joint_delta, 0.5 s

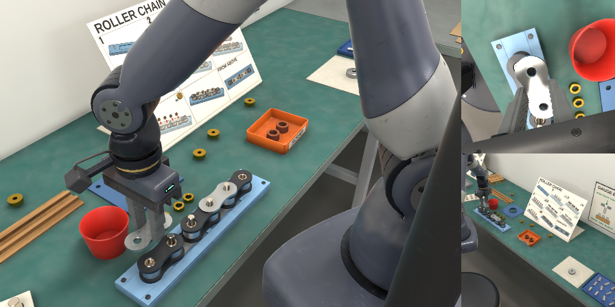R joints -50 33 106 1 42 116, 295 288 89, -1 0 -100, 91 41 -1, 28. Torso joints 505. Base. Camera -181 417 593, 69 -40 -61, -50 -87 0

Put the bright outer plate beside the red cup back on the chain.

R560467572495464444491 B500500500
